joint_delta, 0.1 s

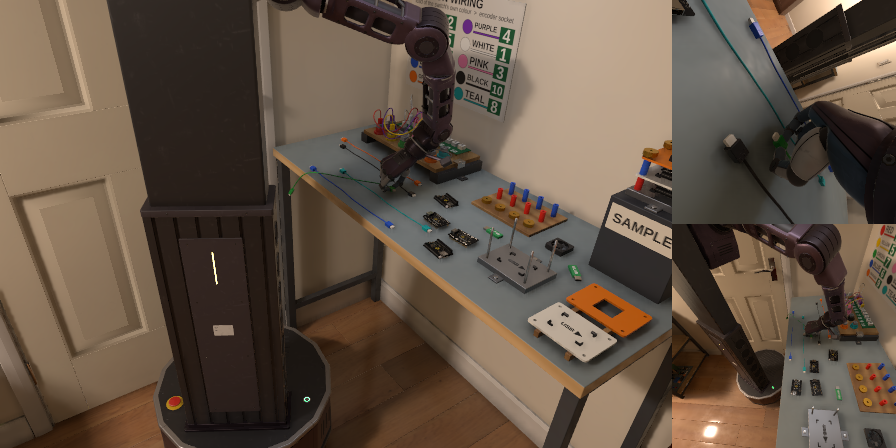R joints -20 76 -47 71 -34 55 -6, 135 -416 810, 29 18 -94, -50 87 1, 3, tips 15 28 90, 16 49 91, 6 38 53, -9 36 47, -18 35 43. Torso joints 807. Base. Camera -1053 -221 1446, 85 -4 -53, -4 -100 1

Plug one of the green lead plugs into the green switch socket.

R508484497481486501498497t503513493i502488493m500500500r500500499l500500499 B500500500
